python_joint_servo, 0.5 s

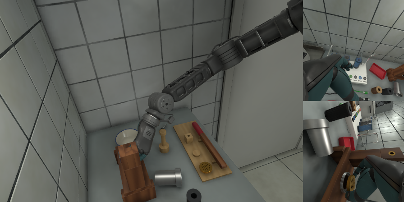R joints 40 40 -51 71 73 -27 -81, 704 -271 113, 68 -19 -71, 27 96 0, 26, tips 15 18 124, 15 74 125, 6 45 63, -10 43 56. L joints 34 50 -13 114 69 -90 71, 526 249 382, -10 -67 -74, -88 -29 38, 96, tips 15 12 123, 21 -106 124, 4 -106 125, -13 -107 122. Torso joints 534. Base. Camera 713 205 648, -19 -81 -55, -95 29 -10
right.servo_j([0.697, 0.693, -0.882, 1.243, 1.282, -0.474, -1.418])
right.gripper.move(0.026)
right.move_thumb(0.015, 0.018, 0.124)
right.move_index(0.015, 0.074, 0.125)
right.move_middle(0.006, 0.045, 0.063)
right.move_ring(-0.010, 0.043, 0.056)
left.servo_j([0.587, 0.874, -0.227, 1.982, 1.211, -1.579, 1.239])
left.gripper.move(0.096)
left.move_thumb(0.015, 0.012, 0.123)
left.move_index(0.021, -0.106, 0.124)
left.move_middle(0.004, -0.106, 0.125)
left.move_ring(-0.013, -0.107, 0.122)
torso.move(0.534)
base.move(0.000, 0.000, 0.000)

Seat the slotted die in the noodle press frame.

right.servo_j([0.695, 0.678, -0.883, 1.222, 1.292, -0.468, -1.441])
right.gripper.move(0.011)
right.move_thumb(0.016, 0.036, 0.120)
right.move_index(0.017, 0.057, 0.121)
right.move_ring(-0.010, 0.042, 0.056)
